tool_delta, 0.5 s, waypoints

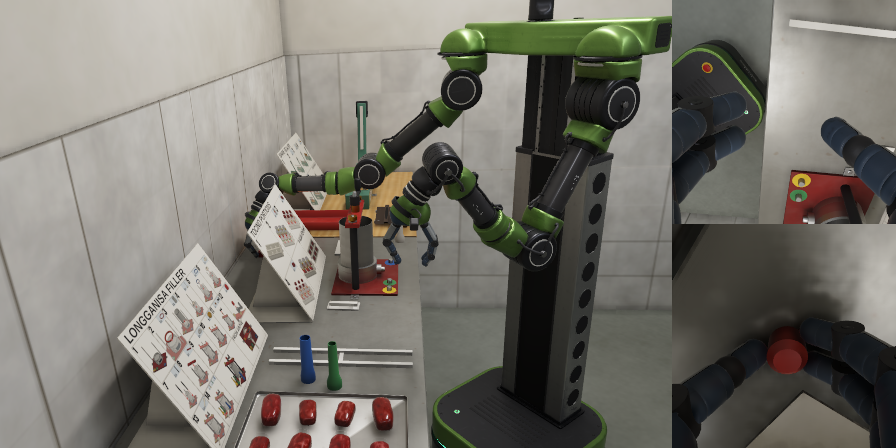R -299 750 1735, 0 100 0, 78 0 63, 20, tips 0 -19 146, 12 18 147, -12 18 147. L 148 533 1156, 2 100 2, -99 2 10, 46, tips 0 32 145, 12 -31 147, -12 -31 147. Base. Camera 1567, -2 36 93, 100 5 0

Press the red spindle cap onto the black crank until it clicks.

R500500500500500500480t500513496i500489497m500489497 L500500500500500500501t500501500i500500500m500499500 B500500500
